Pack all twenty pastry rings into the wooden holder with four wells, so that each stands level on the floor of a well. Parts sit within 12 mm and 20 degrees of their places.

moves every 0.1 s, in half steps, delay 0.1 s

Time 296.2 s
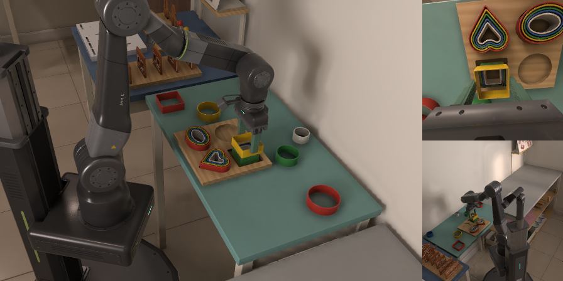C539 R530701498500600500460500592068e452595482

R504514502
R498516499
R498518499
R498520499
R498518499
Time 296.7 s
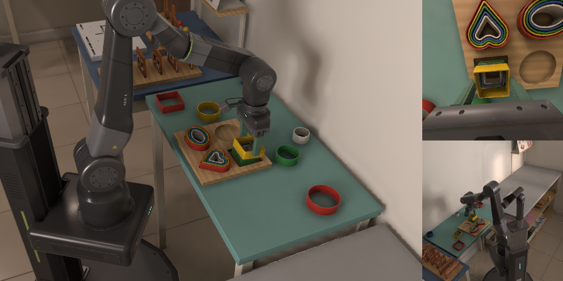C539 R531705499499600500460500592069e455596484

R495512498
R493508497
R491504496501498498500
R491504496
R491502496
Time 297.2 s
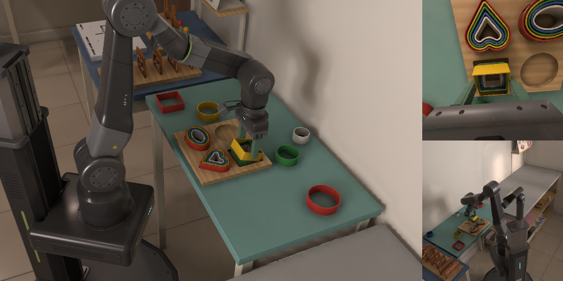C539 R530706498500600500460500592068e455596484

R493502497
hold
R498504499
R498510499
R498518499
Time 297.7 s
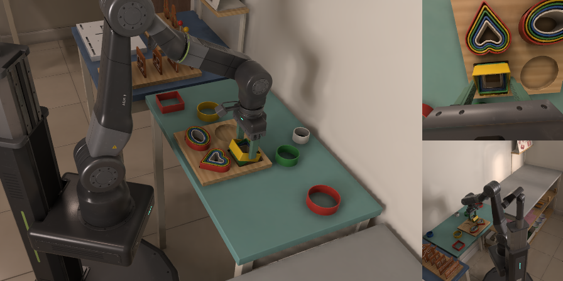C539 R529707498500600500460500591068e454596483

R500518500
R500520500500498500510
R500520500500498500507
hold
hold
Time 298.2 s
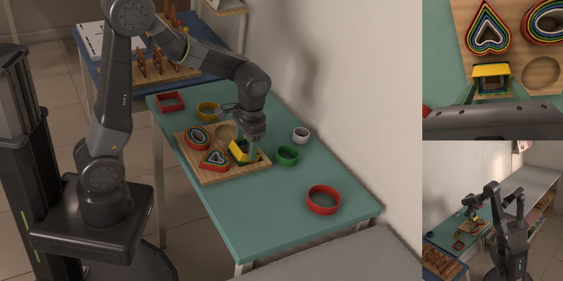C539 R529708498501600500459500591069e455596483

R501512498
R499500497500500500500
R498498499
hold
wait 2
R500496500494502515500
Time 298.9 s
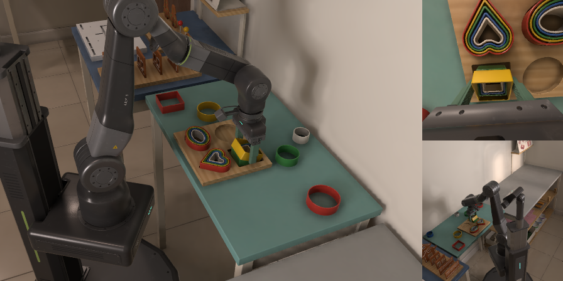C539 R529710498500600500459500591075e456596484

R502492501487504529500
R504492502487504536500
R502492501486502537500
R502492501486502537500
R502492501487504534500
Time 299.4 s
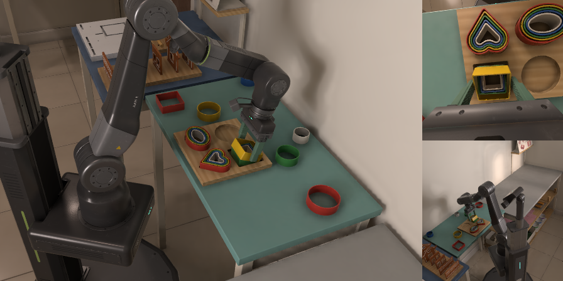C539 R529708498476597490461500592075e468601489

R500494500491502520500
hold
hold
R499500497
R499500497500500500485
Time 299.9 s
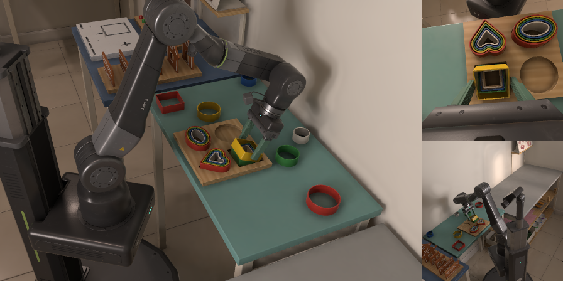C539 R530707499461591484462500593075e476605493

hold
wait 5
R498498499500500500490
hold
hold
hold
